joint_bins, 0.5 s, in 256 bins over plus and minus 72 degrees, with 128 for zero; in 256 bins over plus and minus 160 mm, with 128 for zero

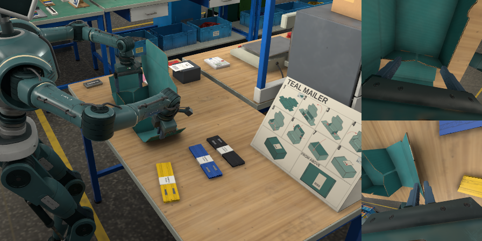R joints 79 62 -91 93 107 -70 23, 466 -275 79, -3 40 -92, 4 -91 -40, 13. L joints 79 35 -85 97 82 -89 -27, 465 130 90, -2 -2 -100, -100 -3 2, 101. Torso joints 429. Base. Camera 83 -1348 849, 34 78 -53, 91 -41 -1

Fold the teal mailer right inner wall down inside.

123 124 126 126 142 140 120 12 128 128 128 128 128 128 128 231 127 128 128 128
